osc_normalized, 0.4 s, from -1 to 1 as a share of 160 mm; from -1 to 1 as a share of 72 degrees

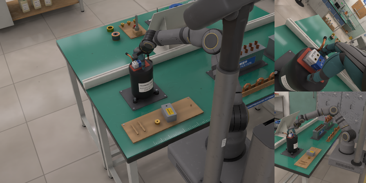R 623 70 195, 0 1 -100, 100 0 0, 63, tips 12 2 104, 20 76 105, 6 79 106. Base. Camera -506 585 1099, 69 -30 -66, -45 -89 -7

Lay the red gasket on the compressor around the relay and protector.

[-0.110, -0.020, 0.327, 0.012, 0.039, 0.097, -0.53, 0.000, 0.007, 0.000, -0.003, -0.007, 0.003, 0.000, -0.016, -0.002, 0.000, 0.000, 0.000]
